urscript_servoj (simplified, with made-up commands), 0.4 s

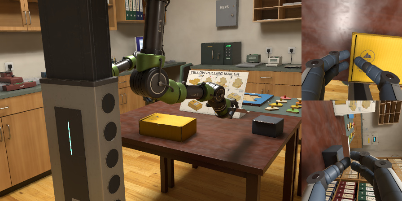R joints 19 -17 100 10 -43 -15, 531 -332 163, 97 -14 -18, 18 -2 98, 0, tips 0 -9 145, 12 4 146, -12 4 147. L joints -3 7 95 40 -94 96, 519 127 164, 7 0 -100, -3 -100 0, 8, tips 0 13 146, 12 -12 147, -12 -12 147. Torso joints 764. Base. Camera -783 -707 501, 82 53 -21, 53 -85 -4
right: servoj([0.3237, -0.3041, 1.7373, 0.1706, -0.7523, -0.2667])
right: rq_move(255)
right: set_thumb([0.000, -0.009, 0.145])
right: set_index([0.012, 0.004, 0.146])
right: set_middle([-0.012, 0.004, 0.147])
left: servoj([-0.0547, 0.1159, 1.6496, 0.6985, -1.6455, 1.6698])
left: rq_move(238)
left: set_thumb([0.000, 0.013, 0.146])
left: set_index([0.012, -0.012, 0.147])
left: set_middle([-0.012, -0.012, 0.147])
set_torso([0.764])
set_base([0.000, 0.000, 0.0000])

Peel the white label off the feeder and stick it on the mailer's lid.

right: servoj([-0.1201, -0.4179, 1.8201, -0.2049, -0.7221, 0.3133])
right: set_thumb([0.000, -0.001, 0.141])
right: set_index([0.012, -0.001, 0.144])
right: set_middle([-0.012, -0.003, 0.144])
left: servoj([-0.0544, 0.1169, 1.6480, 0.6989, -1.6451, 1.6693])
left: set_index([0.012, -0.013, 0.146])
left: set_middle([-0.012, -0.013, 0.146])
set_base([0.000, 0.000, -0.0001])
